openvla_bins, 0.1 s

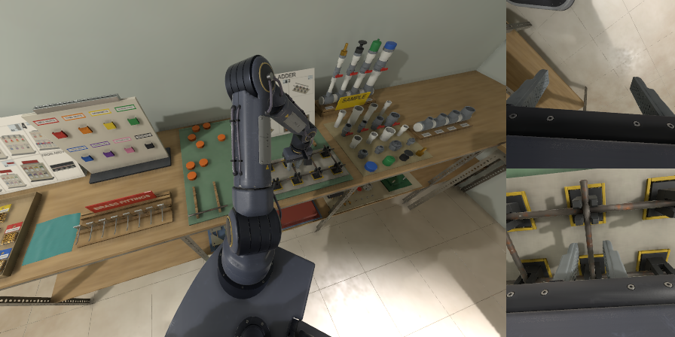R 181 -8 852, 0 58 81, -96 23 -17, 32. L -463 494 239, 0 58 81, -41 74 -53, 110. Base. Head -66 54. Camera 744, 0 -58 -81

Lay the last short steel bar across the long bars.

125 126 123 128 125 124 73 128 128 128 128 128 128 255 128 128 128 128 128
